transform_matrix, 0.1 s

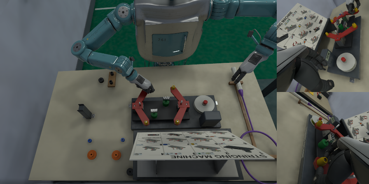R 413 -151 137, 0 1 -100, 50 87 1, 14, tips 17 26 106, 17 68 108, 6 43 71. L 427 300 264, 0 0 -100, -73 69 0, 40, tips 15 -19 124, 24 -74 125, 6 -74 125. Base. Camera 868 -117 972, -47 -8 -88, 0 100 -9
right matrix: -0.866 0.500 -0.003 0.413 0.500 0.866 0.010 -0.151 0.007 0.008 -1.000 0.137; gripper: 0.014; thumb: 0.017 0.026 0.106; index: 0.017 0.068 0.108; middle: 0.006 0.043 0.071
left matrix: -0.686 -0.728 0.003 0.427 -0.728 0.686 -0.001 0.300 -0.001 -0.003 -1.000 0.264; gripper: 0.040; thumb: 0.015 -0.019 0.124; index: 0.024 -0.074 0.125; middle: 0.006 -0.074 0.125
base: 0.000 0.000 0.000

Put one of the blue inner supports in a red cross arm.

right thumb: 0.018 0.026 0.106; index: 0.017 0.068 0.107; middle: 0.006 0.044 0.074
left middle: 0.006 -0.074 0.126
